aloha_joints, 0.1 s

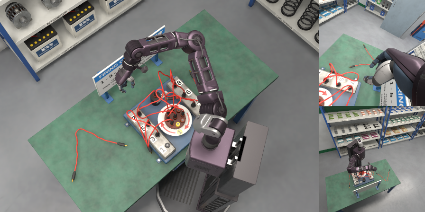R joints 128 51 -105 95 130 -73 -1, 452 -138 387, -28 9 -96, 65 75 -12, 15, tips 12 20 104, 13 59 105, 6 37 62, -9 34 55, -18 33 50. Torso joints 661. Base. Camera 133 421 1744, 11 -36 -93, -95 -32 1
[2.230, 0.896, -1.836, 1.659, 2.275, -1.282, -0.011, 0.19, 0.012, 0.020, 0.104, 0.013, 0.059, 0.105, 0.006, 0.037, 0.062, -0.009, 0.034, 0.055, -0.018, 0.033, 0.050, 0.661, 0.000, 0.000, 0.000]

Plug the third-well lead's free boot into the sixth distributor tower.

[2.195, 0.743, -1.901, 1.711, 2.285, -1.232, 0.241, 0.19, 0.012, 0.020, 0.104, 0.013, 0.059, 0.105, 0.005, 0.037, 0.062, -0.009, 0.034, 0.054, -0.018, 0.033, 0.050, 0.661, 0.000, 0.000, 0.000]
